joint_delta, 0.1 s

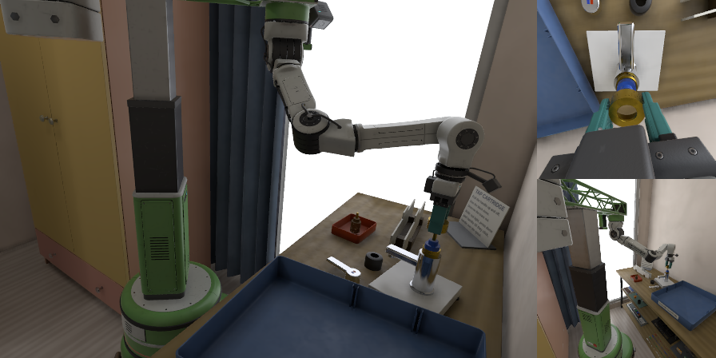R joints 91 58 -75 85 57 -100 -149, 656 -490 223, 0 0 -100, 70 72 0, 44. Torso joints 598. Base. Camera 129 -1162 582, 14 93 -34, 99 -13 5

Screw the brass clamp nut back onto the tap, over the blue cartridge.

R499493495491492511496491 B500500500
